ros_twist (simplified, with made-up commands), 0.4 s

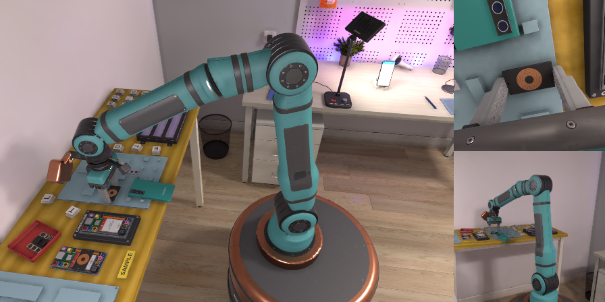R 626 251 22, 0 0 -100, -19 98 0, 59. Camera 63 769 809, 24 -70 -67, -95 -32 0

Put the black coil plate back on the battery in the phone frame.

twist: {linear: {x: -0.007, y: 0.015, z: 0.046}, angular: {x: 0.00, y: 0.00, z: 0.00}}
gripper: {position: 0.056}
